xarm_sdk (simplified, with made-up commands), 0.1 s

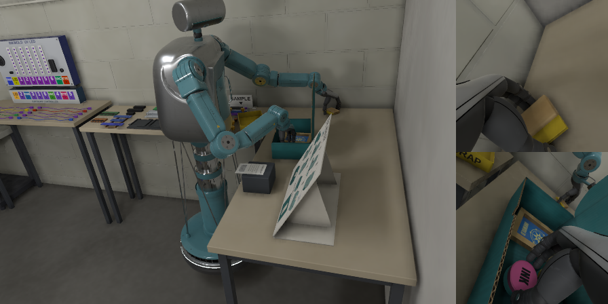R 415 -66 36, 0 0 -100, 43 90 0, 49, tips 15 13 124, 21 78 125, 4 77 125. L 653 364 15, 0 0 -100, -82 -57 0, 71, tips 15 -4 124, 21 -90 126, 5 -90 126. Base. Camera 462 -1526 811, -19 86 -47, 98 16 -12
right.set_servo_cartesian([415.0, -65.6, 35.7, -179.8, 0.1, 154.8])
right.set_gripper_position(435)
right.move_thumb(15.1, 13.5, 124.2)
right.move_index(21.3, 78.0, 125.3)
right.move_middle(3.7, 77.2, 125.4)
left.set_servo_cartesian([652.7, 364.0, 15.1, 179.9, 0.0, -55.2])
left.set_gripper_position(628)
left.move_thumb(15.5, -4.3, 124.4)
left.move_index(21.4, -90.2, 125.7)
left.move_middle(4.5, -90.3, 125.6)
base.move(0.0, 0.0, 0.0)

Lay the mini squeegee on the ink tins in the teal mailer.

right.set_servo_cartesian([413.9, -68.5, 88.7, -180.0, -0.6, 154.3])
right.set_gripper_position(501)
right.move_thumb(15.1, 9.5, 124.2)
right.move_index(21.3, 83.0, 125.3)
right.move_middle(3.7, 83.2, 125.4)
left.set_servo_cartesian([652.4, 363.7, 14.7, 180.0, 0.0, -55.3])
left.set_gripper_position(558)
left.move_thumb(15.5, -7.8, 124.4)
left.move_index(21.4, -86.2, 125.7)
left.move_middle(4.5, -85.3, 125.6)
base.move(0.0, -0.1, 0.0)
